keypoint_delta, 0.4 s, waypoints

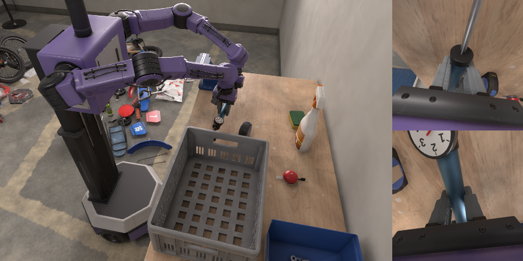R 128 802 923, 3 100 8, -93 0 36, 26. L 154 798 991, -15 91 -39, 93 0 -36, 26. Camera 1742, 0 71 71, 100 -1 0

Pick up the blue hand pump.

R500500500475500510524500491 L500500500525500491476500510
